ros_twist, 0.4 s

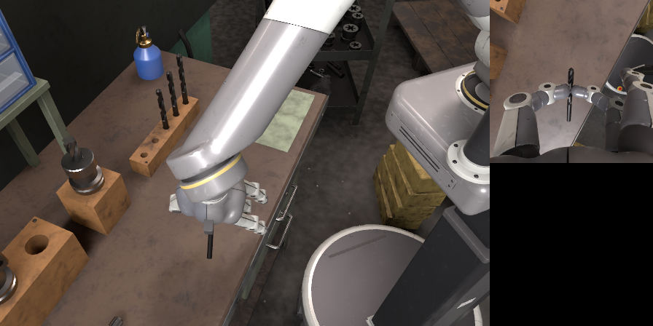R 105 559 958, 35 -9 -93, -38 -92 -6, 1, tips 0 -15 158, 30 95 176, 0 10 160, -30 95 176. Camera -320 661 1614, 60 -24 -76, -37 -93 0

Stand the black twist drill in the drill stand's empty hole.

twist: {linear: {x: 0.104, y: 0.004, z: 0.073}, angular: {x: -0.12, y: -0.57, z: 0.38}}
gripper: {position: 0.000}
thumb: {thumb_x: 0.000, thumb_y: 0.000, thumb_z: 0.000}
index: {index_x: 0.000, index_y: 0.000, index_z: 0.000}
middle: {middle_x: 0.000, middle_y: 0.000, middle_z: 0.000}
ring: {ring_x: 0.000, ring_y: 0.000, ring_z: 0.000}
